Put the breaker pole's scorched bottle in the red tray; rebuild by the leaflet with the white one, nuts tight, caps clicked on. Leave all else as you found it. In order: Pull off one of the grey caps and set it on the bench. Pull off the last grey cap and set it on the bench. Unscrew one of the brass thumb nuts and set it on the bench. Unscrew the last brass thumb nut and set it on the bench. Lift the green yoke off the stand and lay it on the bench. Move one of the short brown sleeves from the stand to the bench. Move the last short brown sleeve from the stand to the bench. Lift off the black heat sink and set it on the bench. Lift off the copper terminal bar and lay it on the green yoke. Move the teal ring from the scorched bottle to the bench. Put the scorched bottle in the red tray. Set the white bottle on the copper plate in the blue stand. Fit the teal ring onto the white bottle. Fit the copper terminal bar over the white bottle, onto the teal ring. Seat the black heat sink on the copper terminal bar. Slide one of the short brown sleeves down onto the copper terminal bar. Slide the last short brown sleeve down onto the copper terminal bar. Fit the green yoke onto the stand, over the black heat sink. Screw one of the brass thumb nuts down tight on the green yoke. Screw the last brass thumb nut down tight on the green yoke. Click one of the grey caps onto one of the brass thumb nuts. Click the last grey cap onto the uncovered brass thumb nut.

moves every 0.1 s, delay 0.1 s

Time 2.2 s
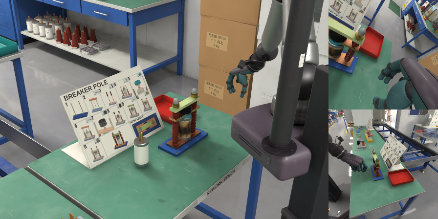C529 R574681621500600500438501579036t515521624i524572625m506572625r490540566l479539560e599550565

R432486506501489500500t500497501i500503501m500502501r500500501l500500501
R433487506501490500500
R435487507500490500500r500500501e479506504
R444489506500492500500t500499500e471505501
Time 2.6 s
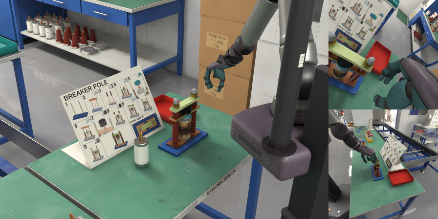C529 R551677624500600500430500571033t515523624i524571625m506571625r490540566l478539560e595550566

R456491504500493500500e469503498
R473493502e478501497
Re488501498
hold
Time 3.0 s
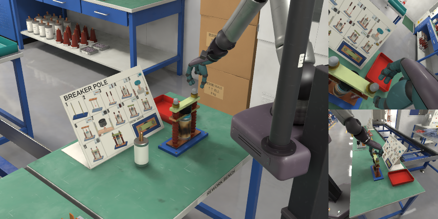C529 R535674626501600500424501565035t515522624i524572626m506572625r490540566l478539560e586552566

R500499500
hold
hold
hold
hold
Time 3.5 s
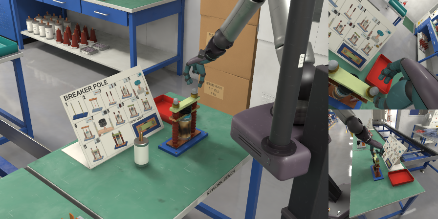C529 R534674626500600500424500565035t515522624i524572626m506572625r490540566l478539560e584552565

R502499499
hold
hold
R502499499
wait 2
R501500499
R501506499
R500513500
R500520500e515515522
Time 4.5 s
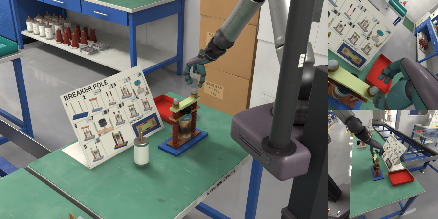C529 R534674626500600500424500565035t515522624i524572626m506572625r490540566l478539560e585552566

R501522500t500505500i500494500m500495500e516517524
R501518500
R501512499t500505500i500494500m500495500
R501506499t500504500i500494500m500495500
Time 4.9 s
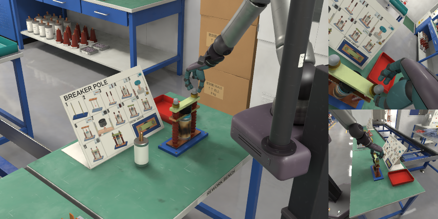C529 R534681626501600500424501565028t515526624i524568626m506568625r490540566l478539560e589557572

Rt500504500i500494500m500495500
Rt500504500i500494500m500495500
Rt500504500i500494500m500495500
Rt500504500i500498500m500495500
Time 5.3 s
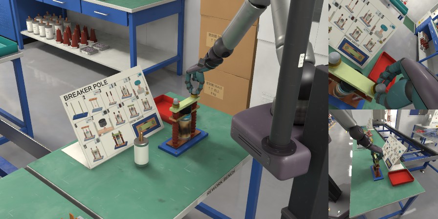C529 R534682626500600500424500565017t515530624i524561626m506562625r490540566l478539560e589558574

Rt499500500i500499499m500494500
Rt501512496i498491497m500495497r500500499l501500499
Rt502524491i497485495m500490494r500500497l501500497
Rt504532486i497482493m499486492
Rt502524491i498486495m499489495r500500497l501500497
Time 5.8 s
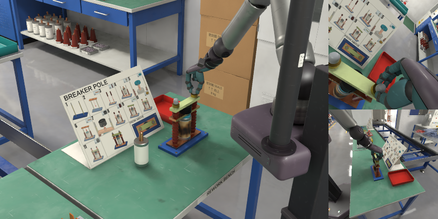C529 R534682626500600500424500565012t516532624i524559626m506559625r490540565l479539559e589558574

Rt502522492m499490495r500500497l501500497
Rm500489495r500500497
Rt501523491r500500497l500500498
hold
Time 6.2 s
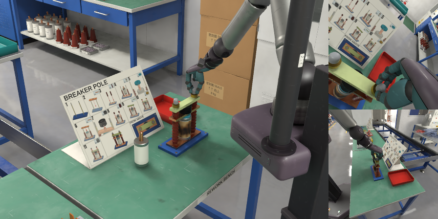C529 R534683626500600500424500565011t516533624i525558626m505559625r490540561l480539555e589558574

Rr500501497l500500498
hold
R501499499
R501498499r499501498l500501499
R501496499
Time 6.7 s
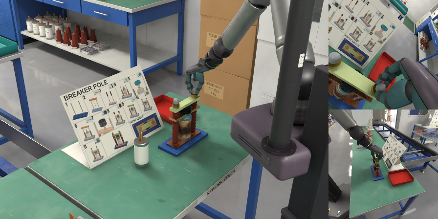C529 R534682626500600500424500565011t516533624i525558626m506559625r490541557l479540552e589558574

R501494499
R501492499t502526489i496485494m500488494r500502499l500501499
R501491499t503529487i496484493m500486492e495494493
R501492499t501515495i498492497m500493497r500501500e492494492
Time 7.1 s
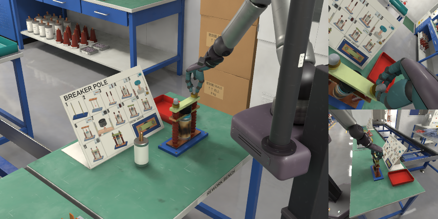C529 R534681626500600500424500565010t515533624i525558626m507560625r490542556l478541551e590557573

R501490499t500499500i501500500m499499500r500499500l500499501e490493490
R504485500t501499500i500502500m499500500e489490485
R509479502m499500500r500499500e488486480
R518488507e497493490
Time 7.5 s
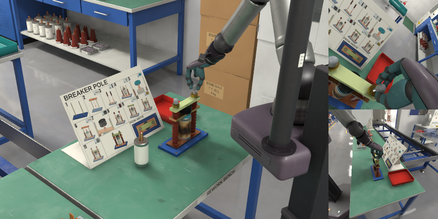C529 R535676627500600500424500565015t516531624i525560626m506561626r490541556l478540552e586553568

R528512511t500501500e515509513
R536537515i500499500e532526535
R540552518e540538545
R541556519500500501500t500502499m500499499e537543544
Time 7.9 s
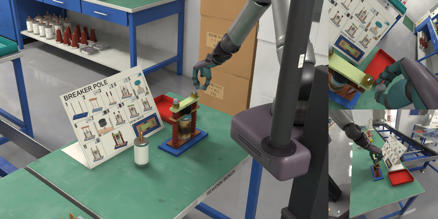C529 R543682630501600500424501565015t516530624i525560626m506561626r490541556l478540552e590555571

R541557518i499499500e528544540
R541557517e521545535
R541558517t500502500i499498500e517547532
R541558518t500504499i498495498m500498499r500499509l501499507e517549529
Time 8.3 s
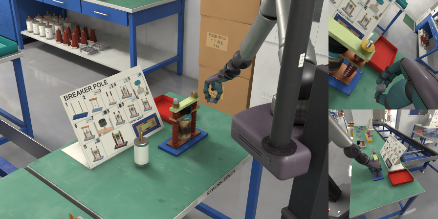C529 R557703637500600500424500564015t516531624i525560626m506561625r490541556l478540552e602573587

R541558518t500509497i498493497m500496498r500499507l501499505
R538558517t501514496i498492497m500494497r500501502l501500501
R535559515m500494498r500500497
R526554511t502518495i499491497m500492497r500500497
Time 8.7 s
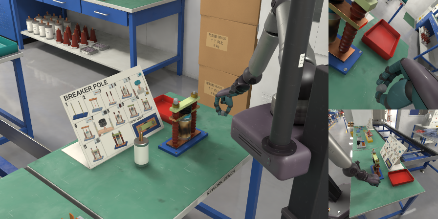C529 R569719642500600500424500564012t515532624i524558625m506560624r490541562l479539556e606585593

R517543506r500500497l500501498
R508529503t502514495i498492497l500501498
R503516501t502511497i498494498m500494498r500501497l500501498
Rt501505499i499497499m500497499r500500499l501500500
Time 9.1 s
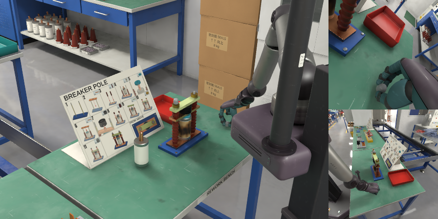C529 R574733645500600500424500564011t515533624i524558625m506560625r490541558l479541553e608599598

Rt500501500i501500500m499500500r500500501l500499501
Rt500499500i501502500m500502500
Rt500497500i500504500m500504500
Rt500490500i500513500m500511500r500500502l500500502
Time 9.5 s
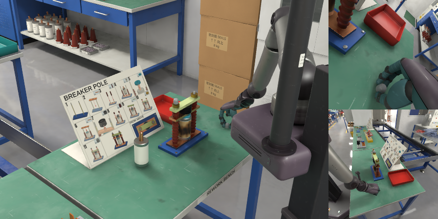C529 R574735645500600500424500565015t515531624i525559626m506562625r490541559l478540554e608601598

Rt500489500i499512500m500510500r500500503l500500503
Rt500494500r500500504l500500503
Rm500502500r499500503l500500503
hold
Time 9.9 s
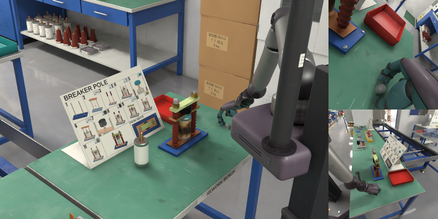C529 R574735645500600500424500565036t515521624i524572625m506572625r490541563l478540557e608601598

Rr500500502
Rr500500502l501500501
hold
Rr500499501
Rl500499501
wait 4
R499499498
hold
hold
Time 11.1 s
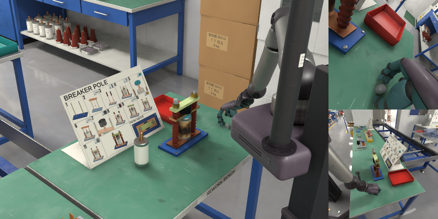C529 R574734645500600500424500565036t515522624i524572625m506572625r490540566l478539560e608601598

hold
hold
R500492499
R498483498
R493467494
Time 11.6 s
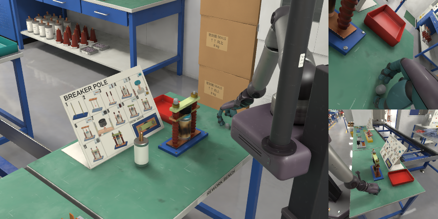C529 R574733645500600500424500565036t515522624i524572625m506572625r490540566l478539560e608601598

R486455488e497459487
R478446483
R473442479
R470441478
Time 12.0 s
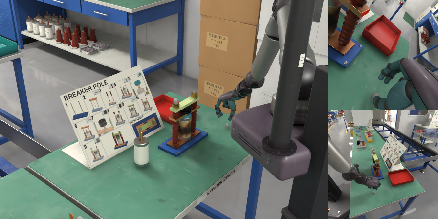C529 R569719642500600500424500565036t515522624i524572625m506572625r490540566l478539560e607589595

R469441477
R469442476
R469442476
R468443475
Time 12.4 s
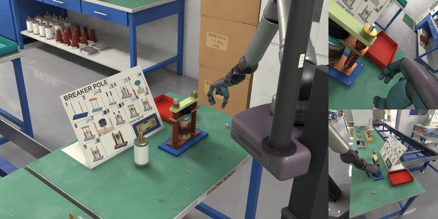C529 R559700635500600500424500565036t515522624i524572625m506572625r490540566l478539560e603572586

R467444475
R464448472
R460452470e484466464
R456458467
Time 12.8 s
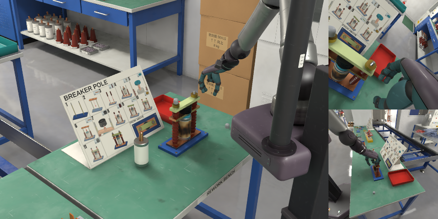C529 R548682627500600500424500565036t515522624i524572625m506572625r490540566l478539560e599558574

R453464465
R450471462
R449478462
R454485466
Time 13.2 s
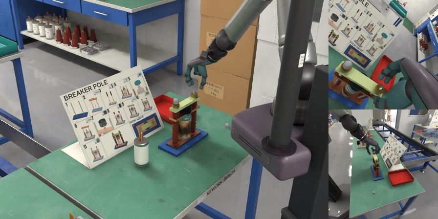C529 R532671616500600500424500565036t515522624i524572625m506572625r490540566l478539560e592549563

R462492471
R468496475e474497485
R474502479499500500500e458497475
R482508485500500500500e443500467
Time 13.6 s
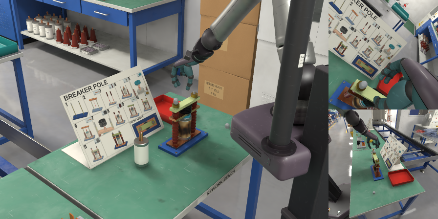C529 R519668607500600500424500565036t515522624i524572625m506572625r490540566l478539560e584546557

R489513491e444505471
R495516496e454509481
R497518498e464512490
R498520498e469513496
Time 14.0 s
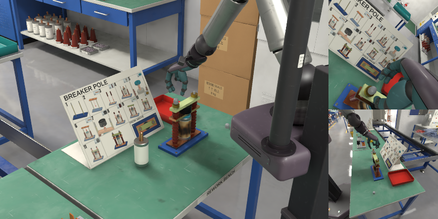C529 R515673603500600499424501565036t515522624i524572625m506572625r490540566l478539560e567547549

R499521498
R500521499501500500500t500502500i500497500m500498500
R501518500t500505500i500495500m500495500
R501513500i500495500
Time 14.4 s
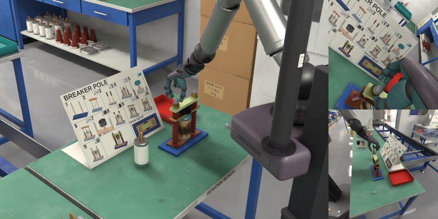C529 R514680603500600500424500565033t515523624i524570626m506571625r490540566l478539560e558551548

R501507499t500504500i500494500m500495500
R502503499t500504500i500494500m500495500
Rt500504500i500494500m500495500
Rt500504500i500494500m500495500
